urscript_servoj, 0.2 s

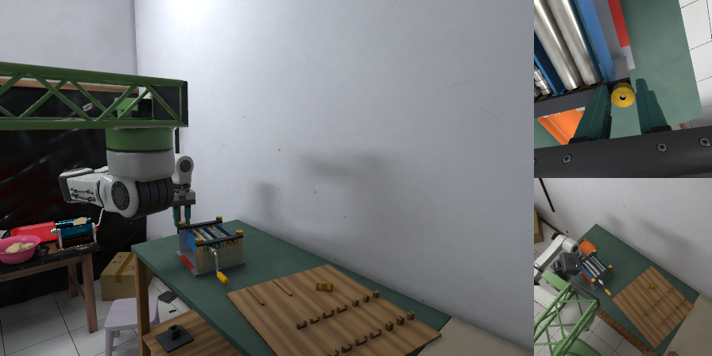R joints -100 81 84 103 -83 -97 -74, 631 323 135, 0 0 -100, -95 32 0, 31. Torso joints 353. Base. Camera -2 -701 569, 72 67 -21, 69 -73 4
servoj([-1.7388, 1.4196, 1.4746, 1.8062, -1.4481, -1.6980, -1.2989])
rq_move(170)
set_torso([0.353])
set_base([0.000, 0.000, 0.0000])

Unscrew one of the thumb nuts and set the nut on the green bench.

servoj([-1.7388, 1.4366, 1.4920, 1.8044, -1.4601, -1.6789, -0.8298])
set_base([0.000, 0.000, 0.0001])
